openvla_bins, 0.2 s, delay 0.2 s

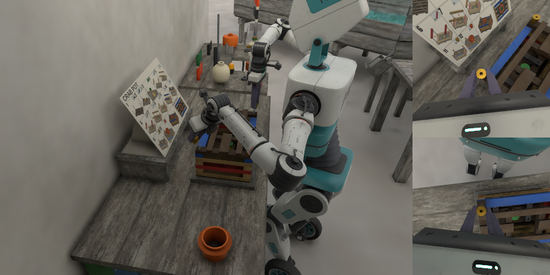R 229 -160 1409, 1 81 58, -43 53 -73, 28. L -45 -1 1172, -33 40 85, 81 -34 48, 27. Base. Camera 900, -1 -81 -58

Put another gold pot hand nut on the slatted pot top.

128 128 128 128 128 128 30 129 129 129 128 129 128 30 128 128 128
